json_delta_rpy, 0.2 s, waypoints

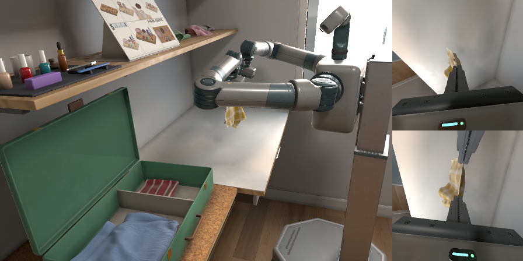R 563 -53 282, 29 1 -96, 95 6 29, 2. L 554 62 280, 30 -36 -88, 95 7 30, 2. Base. Camera -126 1422 738, 51 -77 -38, -85 -52 -7

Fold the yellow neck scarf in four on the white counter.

{"right": {"position": {"x": -4.2, "y": -3.6, "z": 1.8}, "rotation": {"roll": 0.4, "pitch": -0.8, "yaw": -3.2}}, "left": {"position": {"x": 4.3, "y": -2.2, "z": 2.4}, "rotation": {"roll": 0.4, "pitch": -0.8, "yaw": -3.2}, "grip": 0.00}, "base": {"forward": -0.1, "left": 0.0, "turn_left": 0.0}}
